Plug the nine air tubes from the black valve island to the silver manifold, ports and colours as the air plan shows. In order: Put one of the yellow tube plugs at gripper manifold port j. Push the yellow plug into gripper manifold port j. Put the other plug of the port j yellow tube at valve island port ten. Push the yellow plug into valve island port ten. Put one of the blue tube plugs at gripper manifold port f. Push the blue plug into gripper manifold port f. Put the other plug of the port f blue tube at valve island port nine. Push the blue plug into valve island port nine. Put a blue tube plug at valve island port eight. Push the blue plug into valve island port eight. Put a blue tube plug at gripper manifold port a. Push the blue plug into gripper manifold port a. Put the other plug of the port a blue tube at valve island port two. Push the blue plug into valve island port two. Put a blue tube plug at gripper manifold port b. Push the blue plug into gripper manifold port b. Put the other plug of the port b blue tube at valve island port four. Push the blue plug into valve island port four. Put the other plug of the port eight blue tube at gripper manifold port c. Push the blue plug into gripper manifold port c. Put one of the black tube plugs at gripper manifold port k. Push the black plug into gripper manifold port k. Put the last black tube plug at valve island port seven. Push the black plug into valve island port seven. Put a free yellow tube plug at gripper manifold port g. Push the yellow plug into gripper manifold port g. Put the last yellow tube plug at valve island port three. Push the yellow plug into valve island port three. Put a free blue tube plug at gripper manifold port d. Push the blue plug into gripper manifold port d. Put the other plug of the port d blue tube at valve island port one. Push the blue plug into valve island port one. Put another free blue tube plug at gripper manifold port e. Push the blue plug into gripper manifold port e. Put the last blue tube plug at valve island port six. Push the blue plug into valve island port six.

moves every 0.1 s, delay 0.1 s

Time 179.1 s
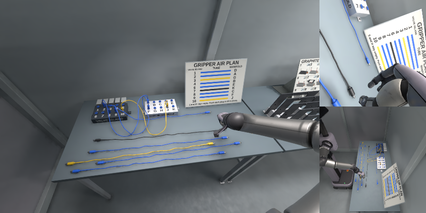C546 R583642351536593505487500599010t513523604i513556605m506537562r492534555e597555271

R519536494
R511531497
R506521499
R502511499
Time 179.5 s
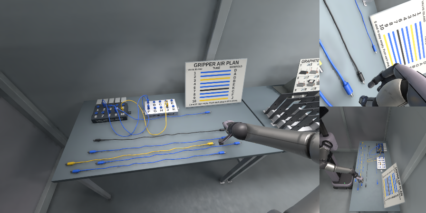C546 R592653348537593503491500600010t513523604i513556605m506537562r492534555e599562271

hold
hold
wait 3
R499499500
hold
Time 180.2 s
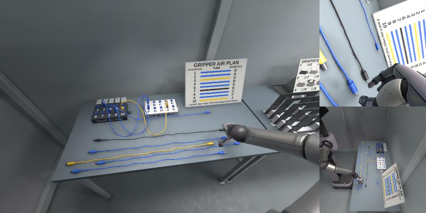C546 R592656348537593503491500600010t513523604i513556605m506537562r492534555e599564272

R499499501
hold
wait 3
R489511502501500492500
R481522504502500485500
